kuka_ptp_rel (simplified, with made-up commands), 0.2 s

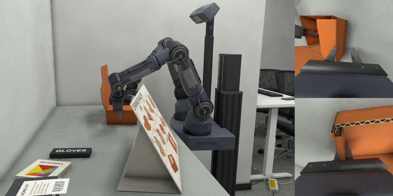R joints -36 28 -19 110 -30 36 46, 472 -105 20, 32 -2 -95, 9 100 0, 10. L joints 4 28 -6 86 19 73 -21, 489 191 81, -5 -59 -81, 7 80 -59, 44. Torso joints 370. Base. Camera 453 1565 422, -8 -98 -19, -100 8 1

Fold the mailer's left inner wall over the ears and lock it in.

R: GRIP(9.3)
L: PTP_REL {A1 -0.12, A2 0.06, A3 0.22, A4 0.11, A5 0.25, A6 -0.23, A7 -0.20}
L: GRIP(44.0)
